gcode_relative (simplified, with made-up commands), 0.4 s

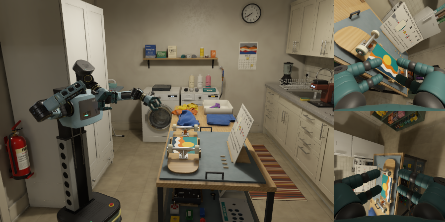R 540 -228 392, 79 0 -61, -57 -36 -74, 30, tips 19 -23 109, 19 23 109, -19 23 109, -19 -23 109. L 566 263 282, 88 19 -44, 47 -53 71, 24, tips 19 20 109, 19 -20 109, -19 -20 109, -19 20 109. Base. Camera 1450 -1281 738, -46 85 -26, 88 47 -1

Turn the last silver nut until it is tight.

T1 G91 G1 X0.0 Y0.0 Z0.0 A0.0 B0.0 C0.0 S30.3
T2 G91 G1 X-15.7 Y-22.2 Z68.7 A-10.1 B6.6 C-2.4 S24.3
